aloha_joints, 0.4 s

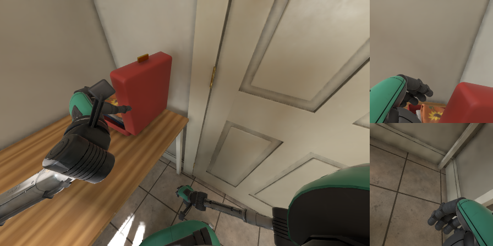R joints 10 25 -56 68 -4 -20 44, 312 -102 431, -12 4 -99, 92 39 -9, 59, tips 15 10 124, 21 84 126, 4 84 125, -13 85 121, -27 86 109. L joints 52 39 -59 142 -18 -100 123, 487 81 1060, 80 -38 -46, -55 -77 -32, 85, tips 15 4 125, 21 -96 126, 4 -96 126, -12 -97 122, -28 -97 106. Torso joints 227. Base. Head -17 38. Camera 145 -25 1278, 66 -23 -72, -29 -96 4
[0.905, 0.676, -1.029, 2.475, -0.316, -1.751, 2.149, 0.89, 0.015, 0.004, 0.125, 0.021, -0.096, 0.126, 0.004, -0.096, 0.126, -0.012, -0.097, 0.122, -0.028, -0.097, 0.106, 0.171, 0.430, -0.974, 1.178, -0.063, -0.342, 0.761, 0.62, 0.015, 0.010, 0.124, 0.021, 0.084, 0.126, 0.004, 0.084, 0.125, -0.013, 0.085, 0.121, -0.027, 0.086, 0.109, 0.227, 0.000, 0.000, 0.000, -0.301, 0.660]

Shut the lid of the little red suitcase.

[0.920, 0.639, -1.028, 2.419, -0.314, -1.729, 2.142, 0.89, 0.015, 0.004, 0.125, 0.021, -0.097, 0.126, 0.004, -0.097, 0.126, -0.012, -0.097, 0.122, -0.028, -0.097, 0.107, 0.171, 0.430, -0.975, 1.178, -0.063, -0.341, 0.761, 0.62, 0.015, 0.009, 0.124, 0.021, 0.084, 0.126, 0.004, 0.084, 0.125, -0.013, 0.085, 0.121, -0.027, 0.087, 0.109, 0.227, 0.000, 0.000, 0.000, -0.298, 0.661]
